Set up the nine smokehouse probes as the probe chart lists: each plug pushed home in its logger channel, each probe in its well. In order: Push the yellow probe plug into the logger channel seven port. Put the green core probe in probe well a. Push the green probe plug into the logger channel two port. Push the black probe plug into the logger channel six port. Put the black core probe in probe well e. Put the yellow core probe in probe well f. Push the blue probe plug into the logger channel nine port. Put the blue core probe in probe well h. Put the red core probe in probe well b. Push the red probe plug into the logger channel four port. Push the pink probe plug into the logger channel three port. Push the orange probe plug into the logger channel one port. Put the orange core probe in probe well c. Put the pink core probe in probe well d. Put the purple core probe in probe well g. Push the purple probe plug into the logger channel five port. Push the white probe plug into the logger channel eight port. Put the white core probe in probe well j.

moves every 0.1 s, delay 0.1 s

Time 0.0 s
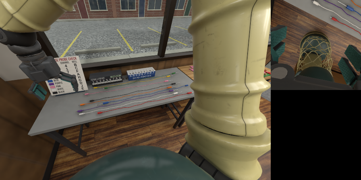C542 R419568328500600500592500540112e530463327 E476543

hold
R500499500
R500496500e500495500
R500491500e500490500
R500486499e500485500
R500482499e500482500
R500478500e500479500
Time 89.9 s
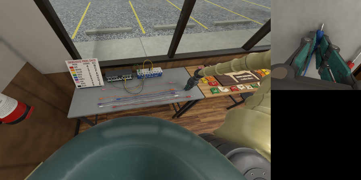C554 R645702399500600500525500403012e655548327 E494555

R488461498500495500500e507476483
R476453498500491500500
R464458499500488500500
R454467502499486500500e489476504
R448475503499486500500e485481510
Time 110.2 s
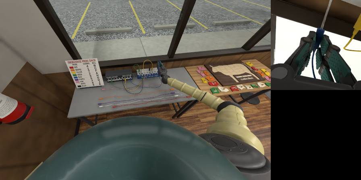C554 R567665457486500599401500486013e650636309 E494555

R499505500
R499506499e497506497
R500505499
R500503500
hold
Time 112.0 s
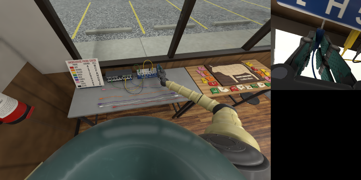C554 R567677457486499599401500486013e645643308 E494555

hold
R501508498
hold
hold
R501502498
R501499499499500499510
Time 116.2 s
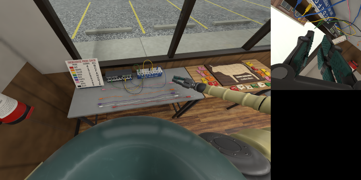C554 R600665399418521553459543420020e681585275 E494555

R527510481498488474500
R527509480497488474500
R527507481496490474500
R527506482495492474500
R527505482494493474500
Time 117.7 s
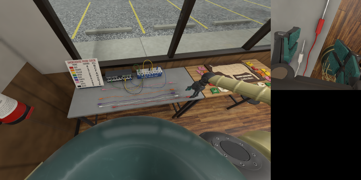C554 R636688373497600501512502401072e681579272 E494555

R500509500499502496500
hold
hold
hold
hold
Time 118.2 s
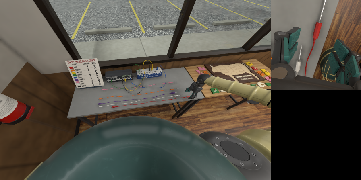C554 R636691373500600500510500400072e681581274 E494555

hold
R498498500
hold
hold
hold
R502509501499498500460
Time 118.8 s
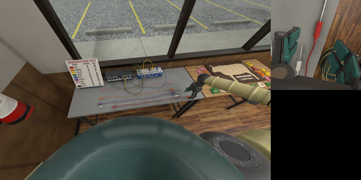C554 R636691373500600500510500401072e681581274 E494555

R504518502499496500460
R503521502500497500460
R502518500500499500475e498510503
R500514499e499507502
R499511498e499505502
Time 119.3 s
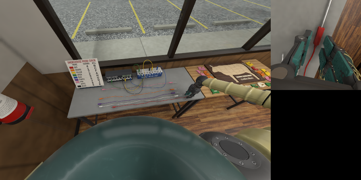C554 R637699374500600499514499401027e680585277 E494555

R499506501501500500500
R499504500
R499502499
hold
hold
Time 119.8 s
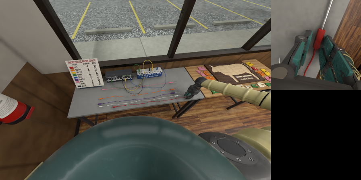C554 R637702374500600500514500401026e680585278 E494555

R499502499500500500473
hold
hold
hold
hold
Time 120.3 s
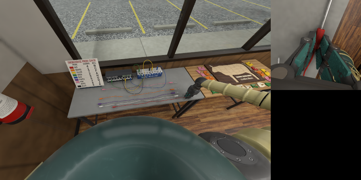C554 R637702374500600500514500401012e680585278 E494555

hold
R495482500502501506500
R489463500503503512500
R482458502505504519500
R476464505506505525500
R470470509507506528500
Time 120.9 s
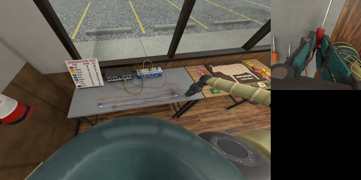C554 R631689375480598506509508401012e682578270 E494555

R467475512507506529500
R465479513507507529500
R464482514506509529500
R463485515505510528500
R463486516504510528500
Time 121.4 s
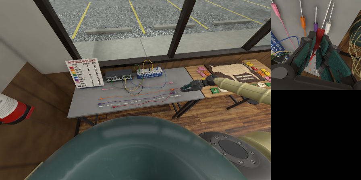C554 R614678381437574522487519403012e683577268 E494555

R465487515503510527500
R466487514503510526500
R466487514502512525500
R465487514501514525500
R465486514499514525500e496519509
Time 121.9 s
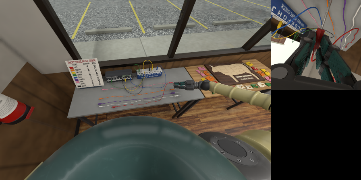C554 R596671389417538540461511409012e681583274 E494555

R465487514498515524500e495524509
R464487515498516525500
R465487515498516525500
R466487515496516524500
R466487515493517523500
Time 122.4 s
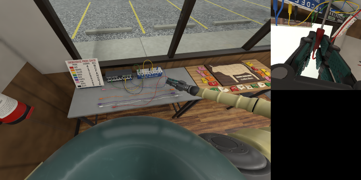C554 R578664397421503562438485423012e678597279 E494555

R465487515491517523500
R465487514491516523500
R465488514490516522500
R467489515489516521500e482542511
R467490514487516518500
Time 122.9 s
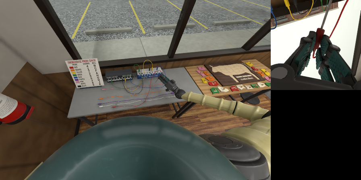C554 R560658406445488583433447448012e671616285 E494555

R468490513487515515500
R467489513487513508500
R466490513490509493500
R465490513494505480500
R465489513500502475500
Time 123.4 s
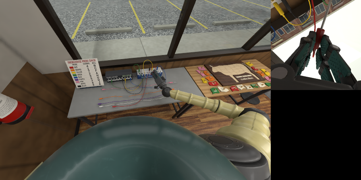C554 R543653413466501594429434475012e661625300 E494555

R465488514505501473500e479502536
R465488516508504473500e472509537
R467489518509508474500e465513540
R469490522510510475500e461514541
R472492525510510477500e461512538
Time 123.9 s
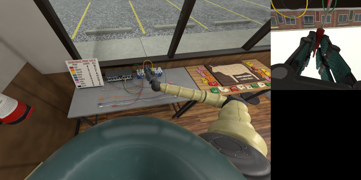C554 R525647423477505597405478478012e645630321 E494555

R480494528507507484500e468507530
R489496527504504492500e479503520
R496499517501502497500e490501510
hold
hold
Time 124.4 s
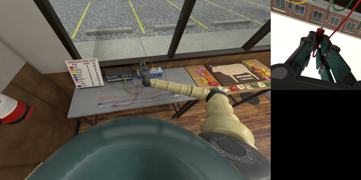C554 R517645435486500599401500486013e635631330 E494555

hold
hold
hold
R501500500
hold
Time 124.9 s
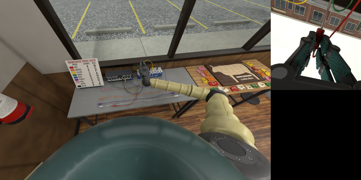C554 R518645435486500599401500486012e636631330 E494555

R500500499
hold
hold
hold
R503497515
R506496530
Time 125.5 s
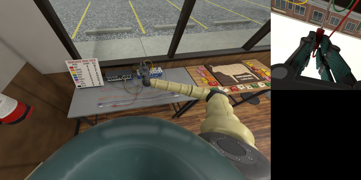C554 R518645435486500599401500486013e635631331 E494555

R506501540e493496509
R505510539e489502508
R503525524e490509503
R501538507e492515497
R500540497e494518493
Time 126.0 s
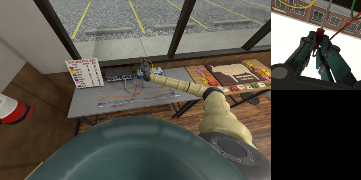C554 R521652452486500599401500486012e631633333 E494555

R501534495e495515493
R500522497
R500512499
R499506500
R500505499
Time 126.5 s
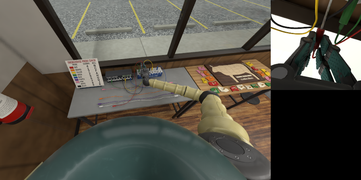C554 R521665450486500599401500486012e629638332 E494555

R500505500
R500505500
hold
R500501500
hold
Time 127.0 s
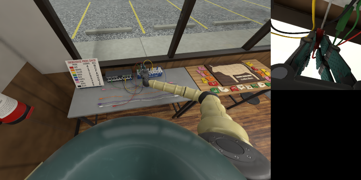C554 R521667450486500599401499486012e628638331 E494555

hold
R500510500
R500521500
R500527500e493513495
R500526500e494512495
R500525500e494510497
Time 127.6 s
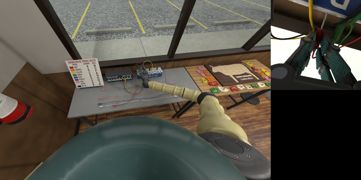C554 R521674451486499599401500486013e626643331 E494555

R500520501
R501512500
hold
hold
R501503501
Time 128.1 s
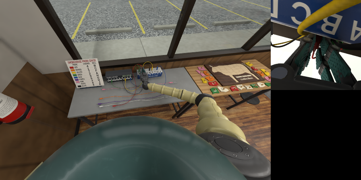C554 R521679451486499599401499486012e625644331 E494555

R501498500499500499510
R500497500499500499506
hold
hold
R500499498
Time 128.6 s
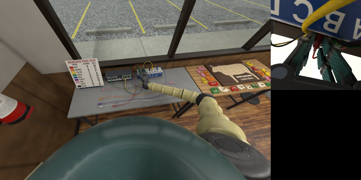C554 R521678450486500599401500486019e626643330 E494555

R501500491
R502501483
R502507486
R500511496e498507495
R498509508
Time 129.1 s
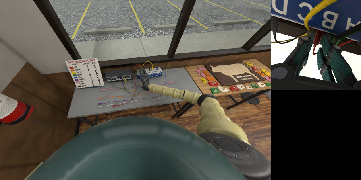C554 R522680445486500599401500486019e627644328 E494555

R497503515
R498502518
R498501516
R499496509
R500490502
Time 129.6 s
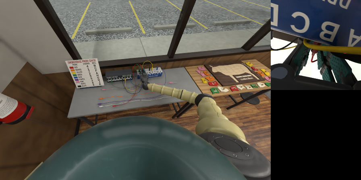C554 R521681452486500599401500486019e624644331 E494555

R500491497
R500496494
hold
R500500499
R500500500500500500481
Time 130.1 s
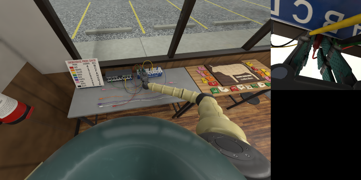C554 R521678450486500599401500486019e626643330 E494555

hold
hold
hold
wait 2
R500503500
R501507500
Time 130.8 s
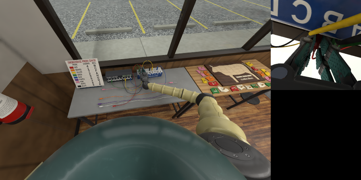C554 R521678450486500599401500486012e625643331 E494555

Re498506497
R501507500
R501506500
hold
hold
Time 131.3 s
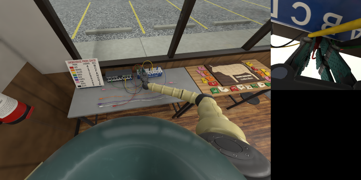C554 R521679451486499599401500486012e625644330 E494555

R501503500
R501501500499500500510
R501501500499500500507
hold
hold
hold
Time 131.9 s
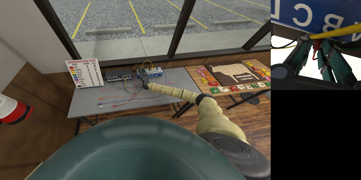C554 R521679450486500599401500486020e625643330 E494555

hold
hold
R500499500
R499498500500500500480
hold
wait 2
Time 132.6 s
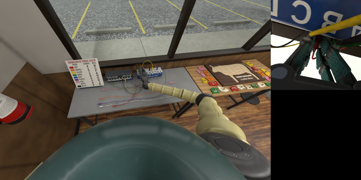C554 R521678450486500599401500486013e626643330 E494555

hold
hold
R500487500
R500474500
R500463500
R500460500e508487503
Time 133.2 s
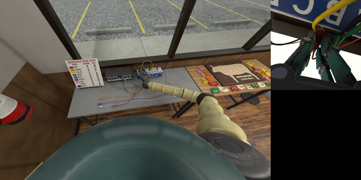C554 R521673450486502599401500486013e628639331 E494555

R500472499
R500490497
R502500487
R503502476
R495500478
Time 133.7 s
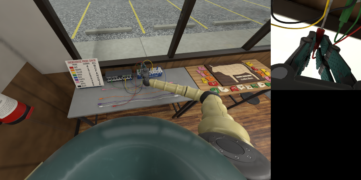C554 R522664446486501599401500486012e632637329 E494555

R485499488
R478501496e486510505
R480501498
R495500500
R511499505
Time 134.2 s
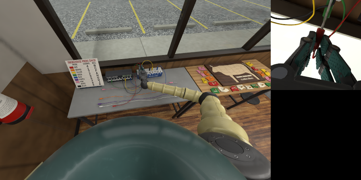C554 R514664441486500599401500486012e628640331 E494555

R519500509
R519500509
R512500506
hold
hold
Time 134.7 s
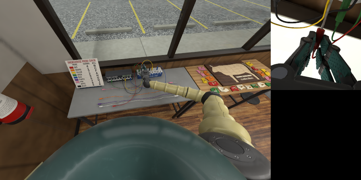C554 R522664445486500599401500486012e632637330 E494555

hold
R504500501
R509500503e505500495
R512500503
R510500502
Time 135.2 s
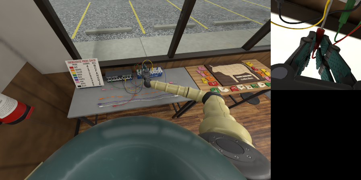C554 R525664446486500599401500486012e634636328 E494555

R501499500
R491499499
R486499499
R487499499
R492499499
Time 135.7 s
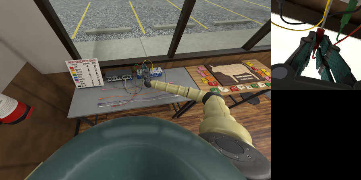C554 R523664446486500599401500486012e632637330 E494555

hold
hold
R501495492
R504490484e511498492
R512492488
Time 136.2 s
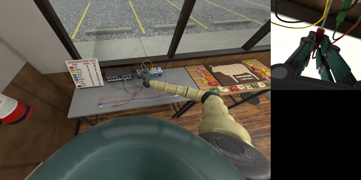C554 R522663443486500599401500486012e634636328 E494555

R517498498
R513505510
R504511516
R493509511
R484503501
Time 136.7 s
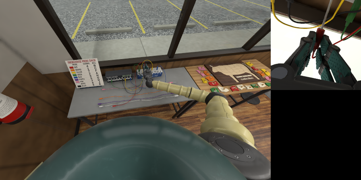C554 R527664446486500599401500486012e634636328 E494555

R478500494e486510505
R473499492e483512506
R470499492e482510507
R474499493e484508507
R493499497
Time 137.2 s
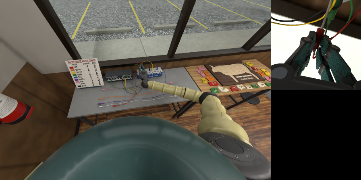C554 R514664443486500599401500486012e626641332 E494555

R513499502
R524498507
R524500508
R514500506
hold
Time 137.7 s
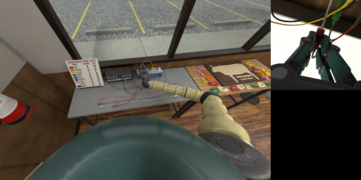C554 R521664445486500599401500486012e631637330 E494555

hold
hold
R499500506
R498501511e494503503
R497502512
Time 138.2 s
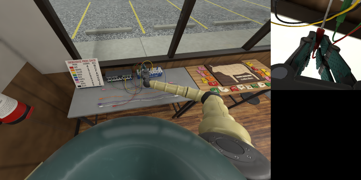C554 R521664447486500599401500486012e630637331 E494555

R498501508
R499500504
hold
R500503500
R500505500
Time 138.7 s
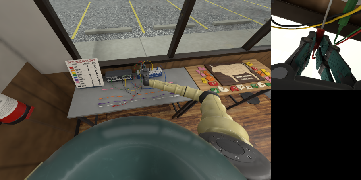C554 R521665450486500599401500486012e629638332 E494555

R499506500
R500505500
R500503500
hold
hold
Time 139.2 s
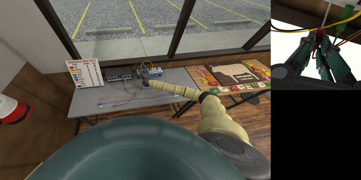C554 R521667450486500599401499486012e628639331 E494555

hold
R500510500
R500521500
R500526500e493513495
R500526500500500499500
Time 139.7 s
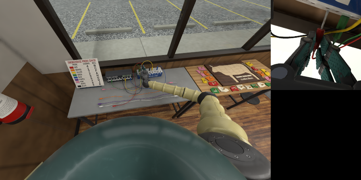C554 R521673451486500599401500486012e627641331 E494555

R500525500
R500520500
R500511500
hold
hold
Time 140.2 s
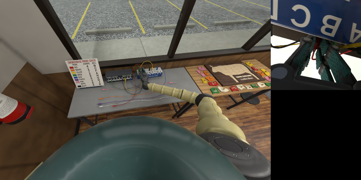C554 R521679451486499599401500486012e625644331 E494555

R501503500
R501501500499500500510
R501500500499500500507
hold
hold
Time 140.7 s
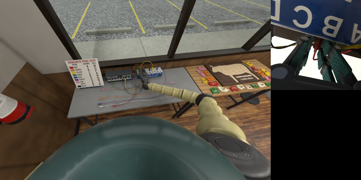C554 R521679450486500599401500486019e625643330 E494555

hold
hold
R505490478
R512479456e530492480
R516467446e537487475
R514460448501499500500e536482477
